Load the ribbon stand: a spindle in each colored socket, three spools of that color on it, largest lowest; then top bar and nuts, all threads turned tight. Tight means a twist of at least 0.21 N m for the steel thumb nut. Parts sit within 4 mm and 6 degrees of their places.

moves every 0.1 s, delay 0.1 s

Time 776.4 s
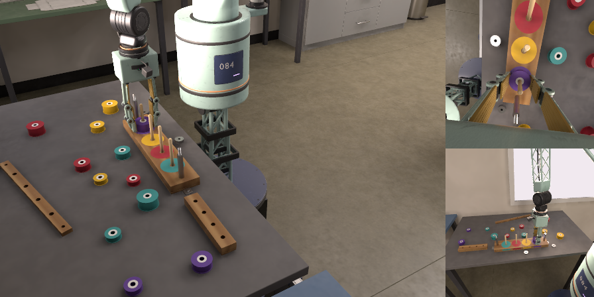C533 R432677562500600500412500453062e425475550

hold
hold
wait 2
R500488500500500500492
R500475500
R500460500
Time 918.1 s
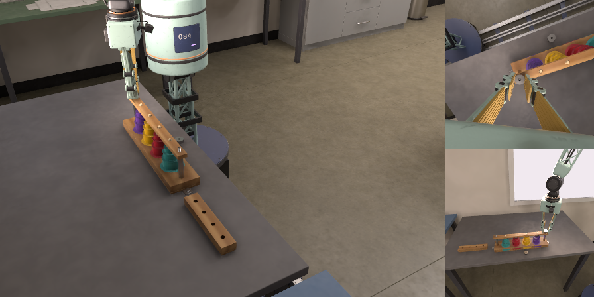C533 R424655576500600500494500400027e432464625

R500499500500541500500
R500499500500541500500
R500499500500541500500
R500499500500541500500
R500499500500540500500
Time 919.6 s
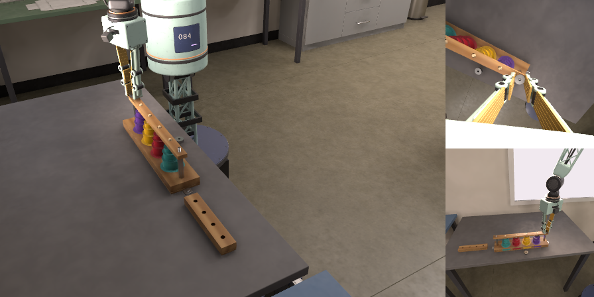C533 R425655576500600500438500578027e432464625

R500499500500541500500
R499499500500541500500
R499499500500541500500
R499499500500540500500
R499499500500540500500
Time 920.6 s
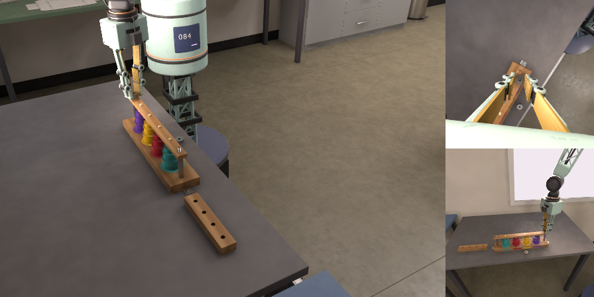C533 R425655576500600500573500569027e432464625

R499498500500541500500
R499498500500541500500
R499498500500534500500
R500498500500518500500
hold
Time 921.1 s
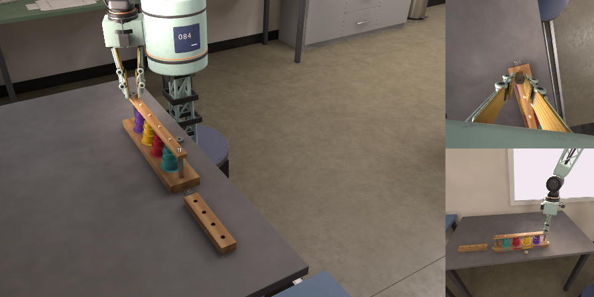C533 R424655576500600500600500507027e432464625

hold
R499498500500500500500
hold
R500498500500500500512
hold
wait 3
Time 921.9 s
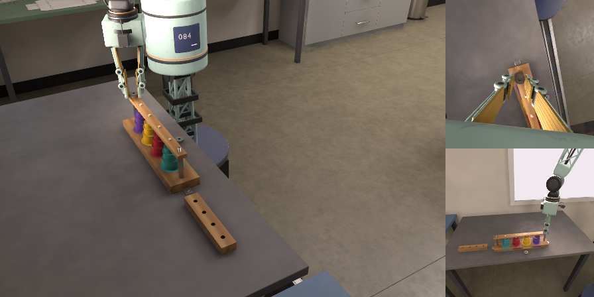C533 R424655576500600500600500505036e432463625

hold
R500501501500497500500
R500501501500490500500
R500501500500481500500
R500500500500470500500
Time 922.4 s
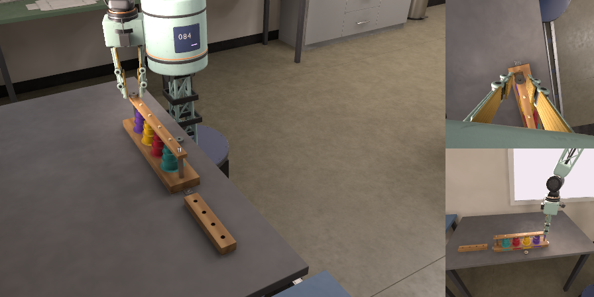C533 R424655576500600500599500516039e432463625

R500500500500463500500
R500500500500460500500
R500500500500460500500
R500500500500460500500
R499500500500460500500
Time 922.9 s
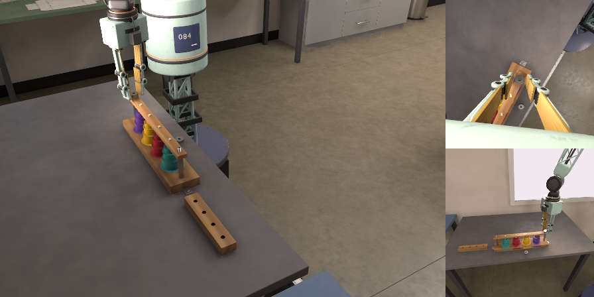C533 R425655576500600500565500576039e432463625

R499500500500460500500
R500500500500460500500
R501500500500460500500
R500500500500460501500
R500500500500461501500
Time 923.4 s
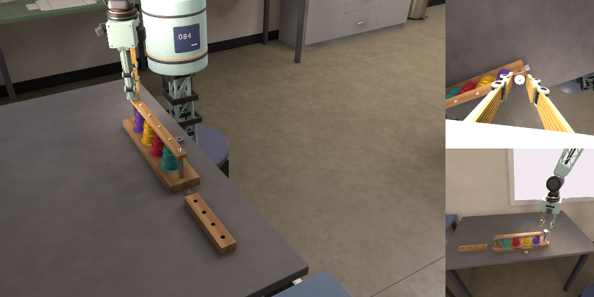C533 R424655576500600500493500600039e431463625

R500500500500461500500
R500500500500460500500
R500500500500460500500
R500500500500461500500
R499500500500461500500
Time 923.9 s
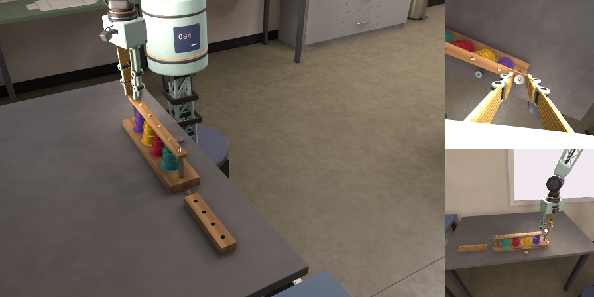C533 R424655576500600500422500562039e432463625

R500500500500460500500
R501500500500460500500
R500500499500460500500
R500500500500460500500
R500500500500460501500
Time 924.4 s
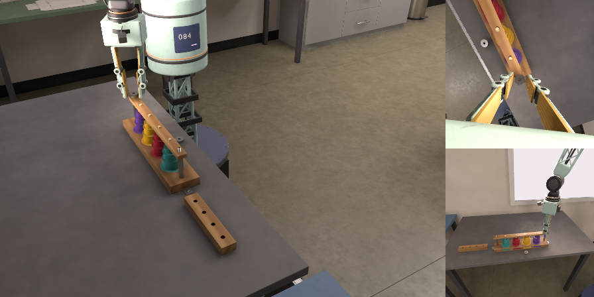C533 R424655576500600500400500498039e431464625

R500500500500461501500
R500500500500461500500
R499500500500460500500
R500500500500460500500
R500500500500460500500
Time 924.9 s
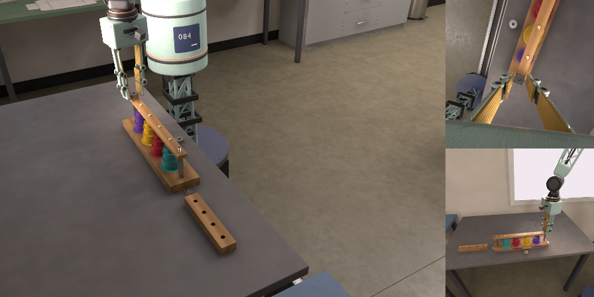C533 R424655576500600500434500425039e432463625

R500500500500460500500
R500500500500461500500
R500500500500461500500
R500500500500460500500
R500500500500460500500
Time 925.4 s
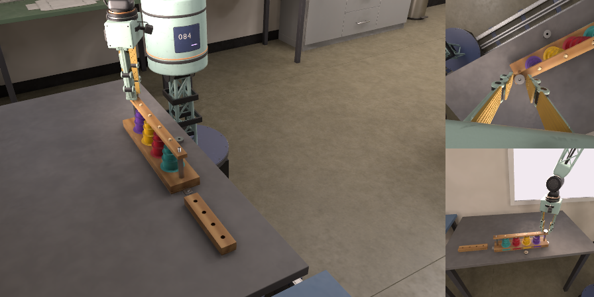C533 R424655576500600500497500400039e431464625

R500500500500460500500
R500500500500460500500
R500500500500461500500
R500500500500466500500
R500500500500480500500
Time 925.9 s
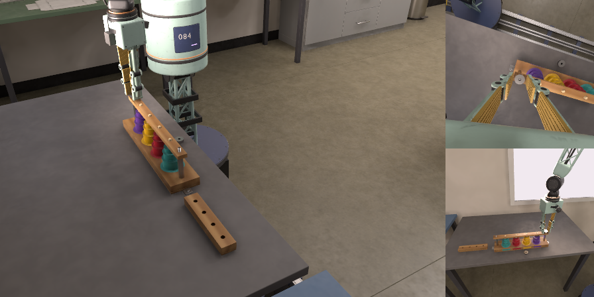C533 R424655576500600500566500425039e431464625

hold
hold
R500500500500501500461
hold
hold
hold
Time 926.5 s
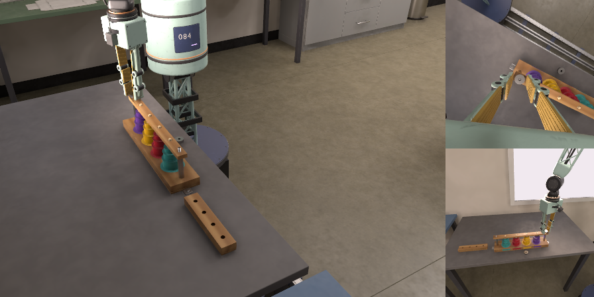C533 R424655576500600500574500432038e431464625

hold
hold
hold
R500500500500505500500
R500500500500513500500
R500500500500524500500
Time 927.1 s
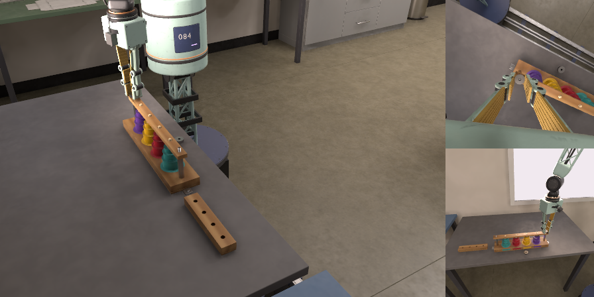C533 R424655576500600500570500428027e432464625

R500500500500534500500
R500500500500539500500
R500500500500540500500
R500500500500540500500
R500500500500540500500
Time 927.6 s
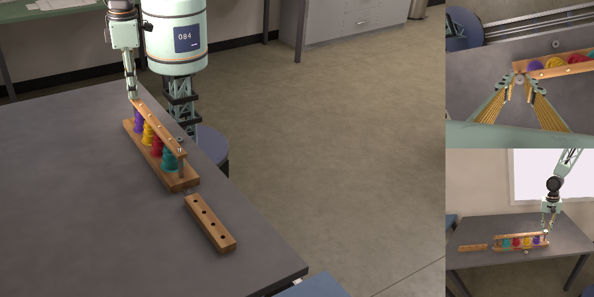C533 R424655576500600500510500400027e431464625

R500500500500540500500
R500500500500540500500
R500500500500540500500
R500500500500540500500
R500500500500540500500
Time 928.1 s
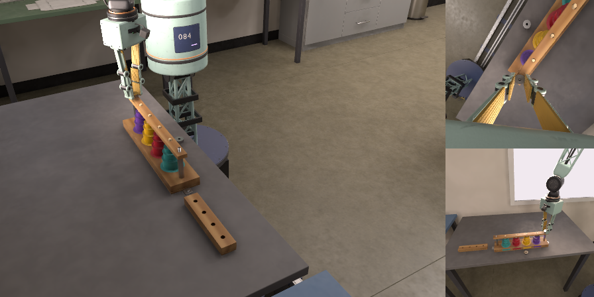C533 R424655576500600500438500421027e432464625

R500500500500540500500
R500500500500540500500
R500500500500540500500
R500500500500540500500
R500499500500540500500
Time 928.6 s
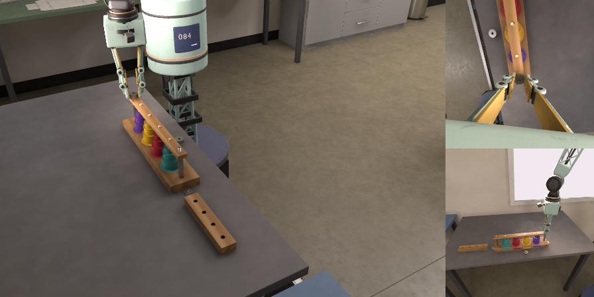C533 R424655576500600500401500486027e432464625

R500499500500540500500
R500499500500538500500
R499499500500534500500
R499499500500529500500
R499499500500523500500
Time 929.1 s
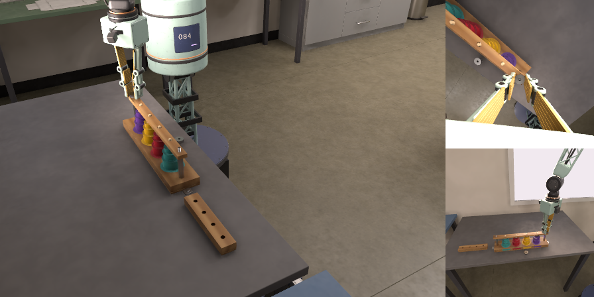C533 R425655576500600500416500554027e432464625

R500499500500518500500
R500499500500514500500
R499499500500511500500
R499499500500509500500
R499499500500508500500
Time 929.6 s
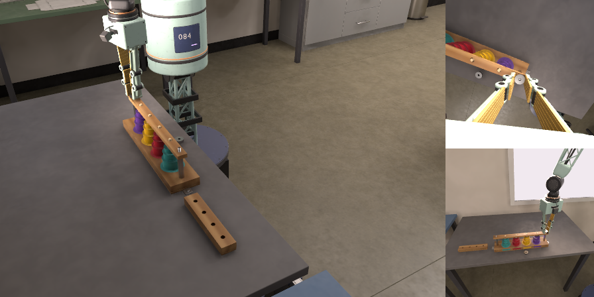C533 R425655576500600500434500576027e432464625

R499499500500507500500
R499499500500506500500
R499499500500505500500
R499499500500505500500
R499499500500506500500
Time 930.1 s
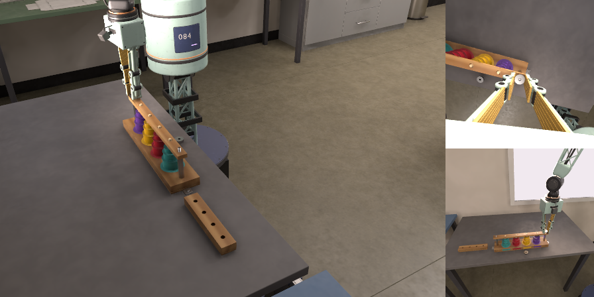C533 R425655576500600500443500582027e432464625

R499499500500506500500
R499499500500506501500
R499499500500506501500
R500499500500506500500
R499499500500505499500
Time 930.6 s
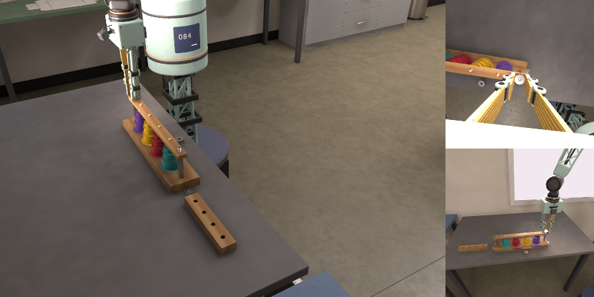C533 R425655576499600500452500588027e432464625

R499499500500506500500
R499499500500506501500
R500499500500506501500
R500499500500506500500
R500499500500506500500
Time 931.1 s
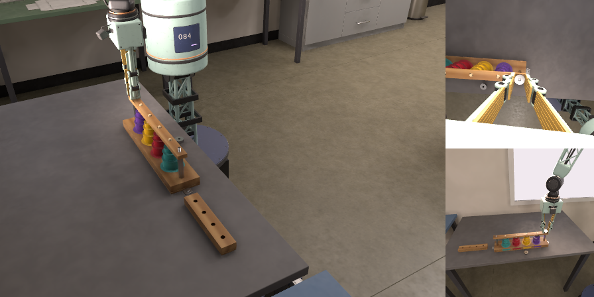C533 R424655576500600500460500592028e432464625

R500500500500506500500
R500500500500506500500
R500500500500506500500
R500500500500505500500
hold
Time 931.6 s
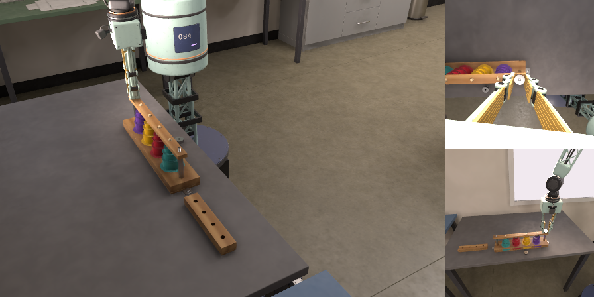C533 R424655576500600500469500595029e432464625

hold
R500500501500509500500
R500500502500517500500
R499500502500519500500
R499500503500519500500
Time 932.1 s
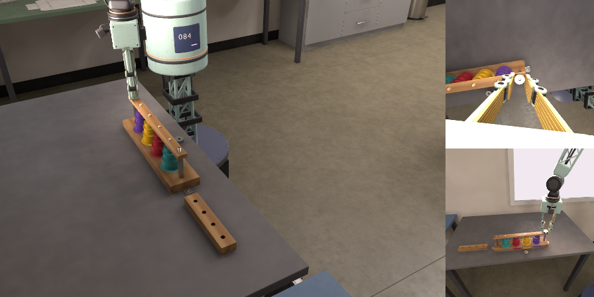C533 R425655576500600500485500599030e432464625

R500500503501519500500
R500500504501518500500
R500500504501516500500
R500500504501513500500
R500500504501509500500
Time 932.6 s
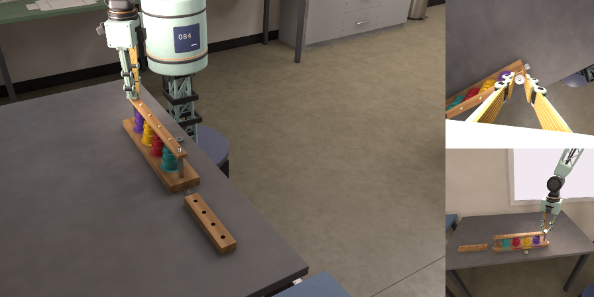C533 R425655576500600499517501599028e432463626

R500500504501506500500
R500500504501505500500
R501500504502505500500
R501500504502506500500
R501500504501506500500
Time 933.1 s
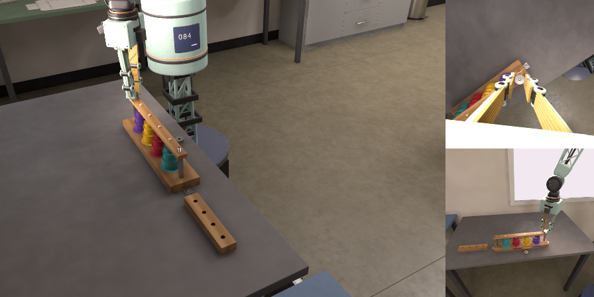C533 R425655576499600500529500596027e432463625

R500500504500506499500
R500500504501507499500
R500500504502507500500
R501500504502506500500
R501500504501506500500
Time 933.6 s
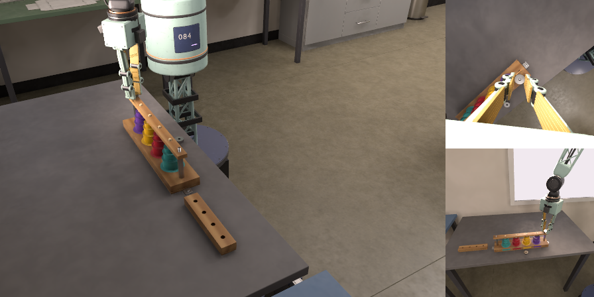C533 R425655576500600500538500592028e432463625

R501500504500506500500
R501500504501504500500
hold
hold
R501500503501509499500
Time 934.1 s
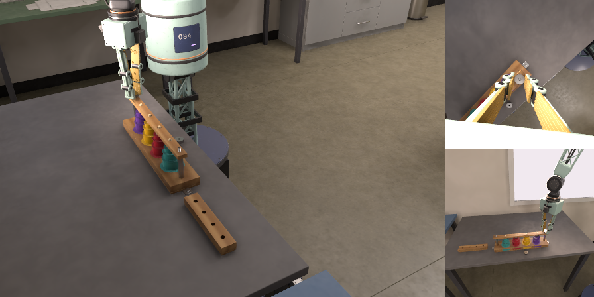C533 R425655576500600499543501590028e432463626

R500500503501516499500
R500500502501519500500
R500500502501519500500
R500500501501519500500
R499500500501519500500
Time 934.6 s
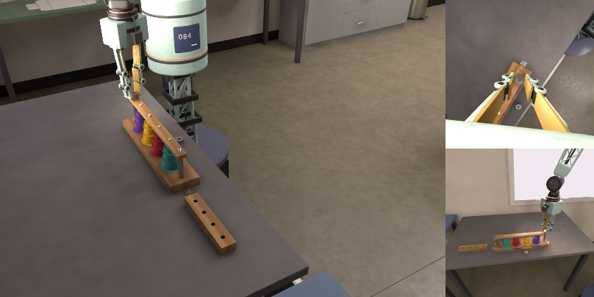C533 R424655576500600500567500574029e432463625

R500500500500518500500
R500500500499516500500
R500500500499513500500
R500500500500510500500
R500500499501506500500
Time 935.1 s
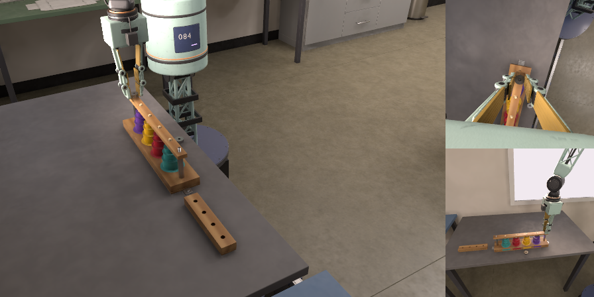C533 R424655576500600499586500551027e432463626

hold
hold
hold
R500500499499501500500
hold
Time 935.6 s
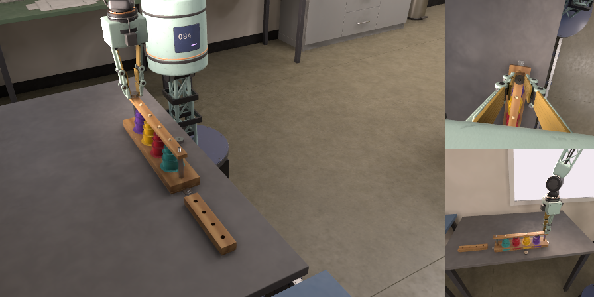C533 R424655576500600500588500548027e432464625

R500500499500502500500
hold
hold
hold
R500500499499502500500
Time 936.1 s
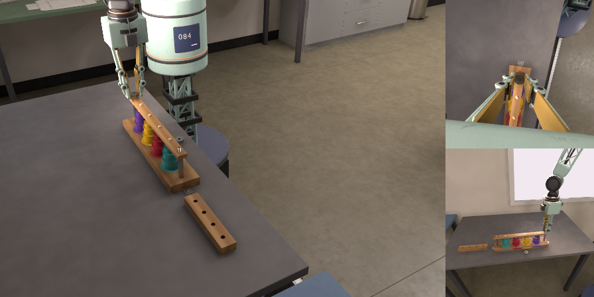C533 R424655576500600501588500547027e432464625

hold
hold
hold
R500500499500502500500
hold
hold
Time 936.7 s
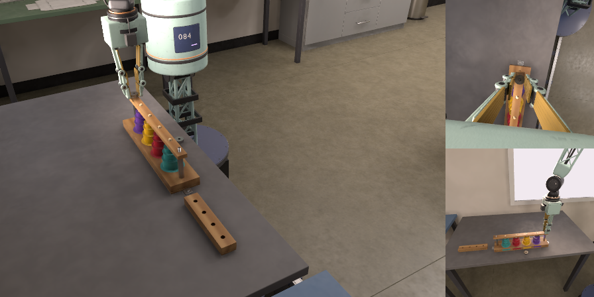C533 R424655576500600501589500546027e432464625

R500500499499502500500
hold
hold
R500500499500502500500
hold
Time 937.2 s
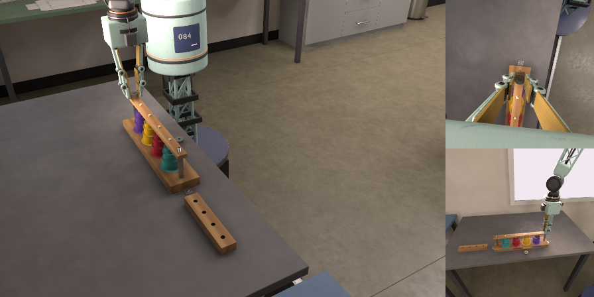C533 R424655576500600500590500545027e432464625

hold
hold
R500500499500502500500
hold
hold
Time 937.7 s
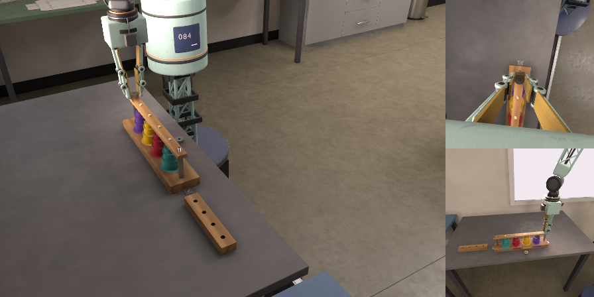C533 R424655576500600501590500543027e432464625

hold
R500500500499502500500
hold
hold
R500500499500501500511
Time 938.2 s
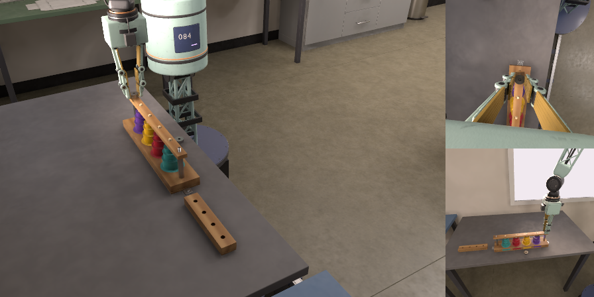C533 R424655576500600500591500542028e432463625

hold
hold
hold
hold
hold
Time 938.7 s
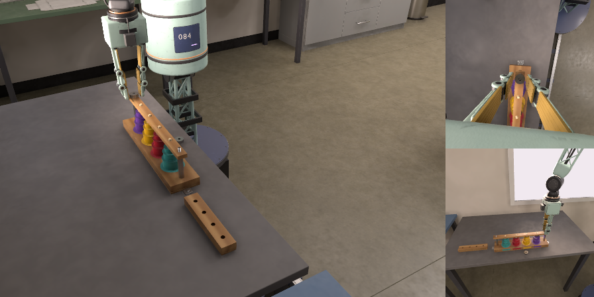C533 R424655576500600500591500541039e432464625

R500500501500499500500
R500497501500493500500
R500494500500485500500
R500493500500482500500
R500494500500482500500
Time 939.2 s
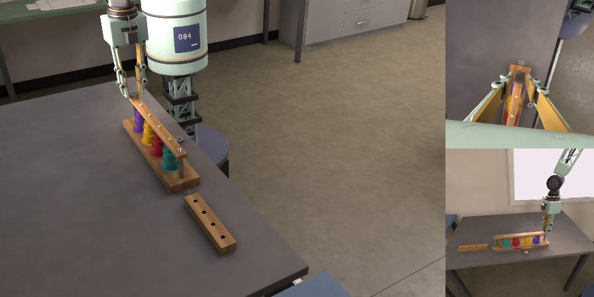C533 R424653576500600500582500557039e432462627

R500495500501482500500
R500496500501480500500
R500498499500472500500
R500499500500466500500
R500500500500477500500
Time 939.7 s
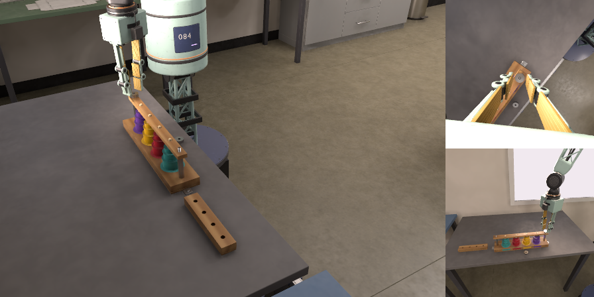C533 R424651576500600500552500585039e432461628

hold
hold
R500499500500500500500
hold
hold
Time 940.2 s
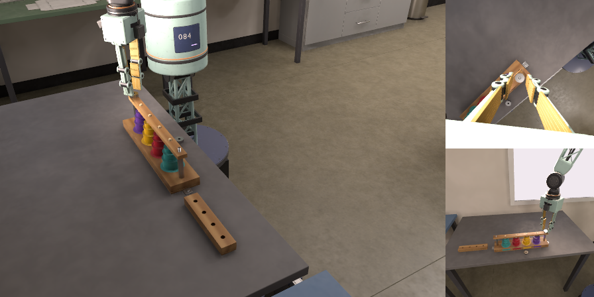C533 R424651576500600500540500592039e432461628

R500501500500501500479
hold
hold
hold
hold
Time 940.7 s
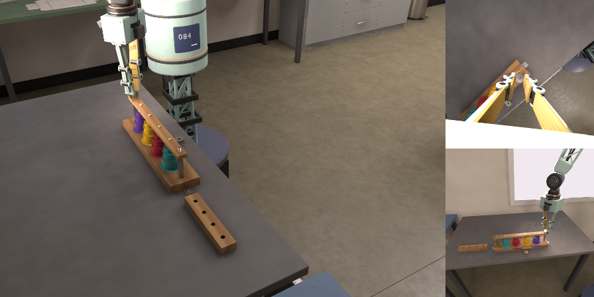C533 R425652576500600500541500591019e432461628

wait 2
R500501500
R499503500
R499504500
R500505500
R501505500
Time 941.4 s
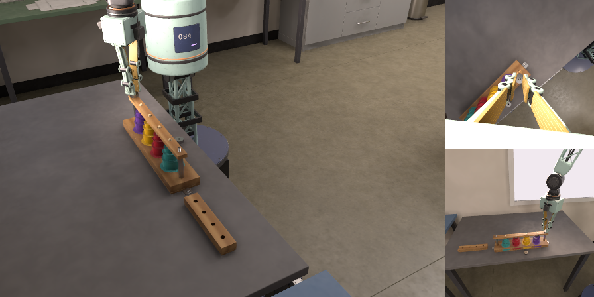C533 R424653576500600500541500591018e432462627

R500505500
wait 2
R500508500
R500510500
R500512500
R500513500
R500514500500501500500
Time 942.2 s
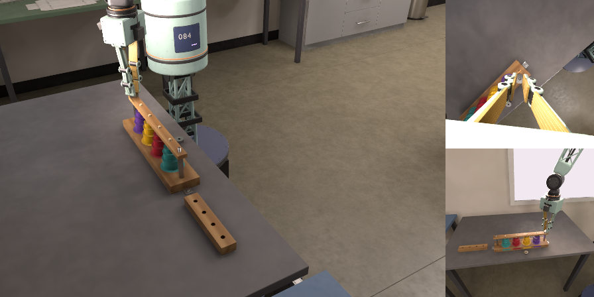C533 R424653576500600500541500591018e432462626

R500514500500504500500
R500514500500506500500
R501514500500507500500
R501514500500507501500
R501514500500508501500
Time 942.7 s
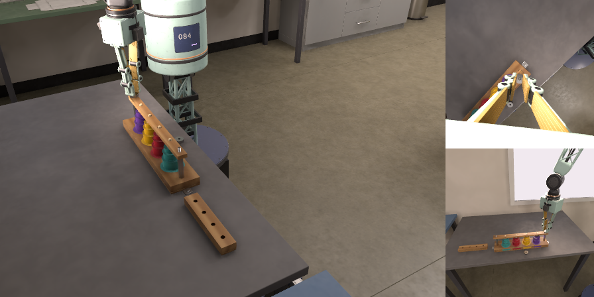C533 R424653576501600500547499588018e431462626

R501514500500508500500
R501514500500508500500
R501514500500508500500
R501514500500508500500
R500514500499508500500
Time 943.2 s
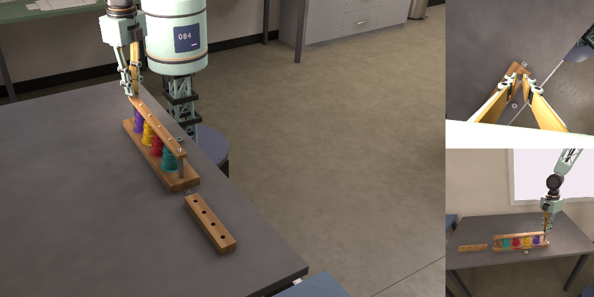C533 R424653576500600501557499582018e432462626

R500514500499509500500
R501514500500509500500
R501514499500508501500
hold
hold
